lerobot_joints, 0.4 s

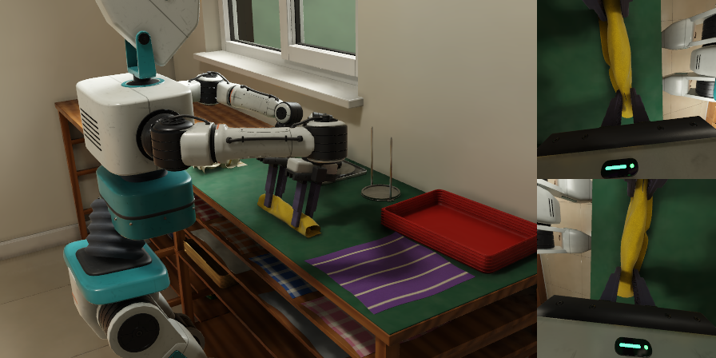R joints 89 33 -99 96 -79 87 -29, 405 -140 24, -26 0 -97, 97 1 -26, 26. L joints 87 13 -96 84 101 -88 -20, 405 17 24, -26 0 -97, -97 -1 26, 19. Torso joints 309. Base. Camera -341 -1401 702, 43 83 -35, 88 -48 -5
{"right_j1.pos": 89.0, "right_j2.pos": 33.2, "right_j3.pos": -99.4, "right_j4.pos": 96.1, "right_j5.pos": -78.7, "right_j6.pos": 87.1, "right_j7.pos": -28.7, "right_grip.pos": 20, "left_j1.pos": 86.5, "left_j2.pos": 13.3, "left_j3.pos": -96.2, "left_j4.pos": 84.0, "left_j5.pos": 101.5, "left_j6.pos": -87.6, "left_j7.pos": -19.7, "left_grip.pos": 15, "t1.pos": 309.2, "forward.pos": 0.0, "left.pos": 0.0, "turn_left.pos": 0.0}

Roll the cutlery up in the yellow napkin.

{"right_j1.pos": 88.0, "right_j2.pos": 30.4, "right_j3.pos": -99.1, "right_j4.pos": 89.2, "right_j5.pos": -75.2, "right_j6.pos": 90.3, "right_j7.pos": -32.8, "right_grip.pos": 18, "left_j1.pos": 85.2, "left_j2.pos": 11.1, "left_j3.pos": -95.4, "left_j4.pos": 76.6, "left_j5.pos": 104.8, "left_j6.pos": -91.1, "left_j7.pos": -24.9, "left_grip.pos": 13, "t1.pos": 309.2, "forward.pos": 0.0, "left.pos": 0.0, "turn_left.pos": 0.0}
